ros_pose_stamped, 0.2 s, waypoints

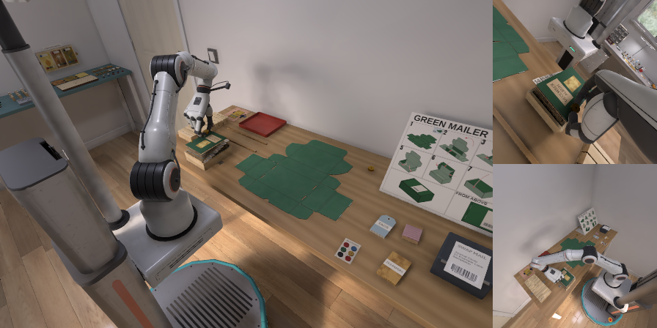R 493 321 89, 0 0 -100, -96 -30 0, 10, tips 24 45 155, 25 87 156, 9 64 89, -14 60 80, -31 59 72. Base. Camera -175 -634 749, 55 58 -60, 67 -74 -10
pose: {position: {x: 0.4932, y: 0.3207, z: 0.0889}, orientation: {x: 0.805, y: -0.594, z: 0.001, w: 0.000}}
gripper: {position: 0.0096}
thumb: {thumb_x: 0.0241, thumb_y: 0.0446, thumb_z: 0.1551}
index: {index_x: 0.0252, index_y: 0.0871, index_z: 0.1560}
middle: {middle_x: 0.0093, middle_y: 0.0638, middle_z: 0.0888}
ring: {ring_x: -0.0138, ring_y: 0.0598, ring_z: 0.0799}
little: {little_x: -0.0310, little_y: 0.0595, little_z: 0.0725}
base: {forward: 0.0000, left: 0.0000, turn_left: 0.000}

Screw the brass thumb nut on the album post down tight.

pose: {position: {x: 0.4925, y: 0.3205, z: 0.0889}, orientation: {x: 0.871, y: -0.491, z: 0.001, w: 0.001}}
gripper: {position: 0.0121}
thumb: {thumb_x: 0.0241, thumb_y: 0.0426, thumb_z: 0.1551}
index: {index_x: 0.0252, index_y: 0.0901, index_z: 0.1560}
middle: {middle_x: 0.0094, middle_y: 0.0638, middle_z: 0.0888}
ring: {ring_x: -0.0141, ring_y: 0.0595, ring_z: 0.0799}
little: {little_x: -0.0304, little_y: 0.0595, little_z: 0.0725}
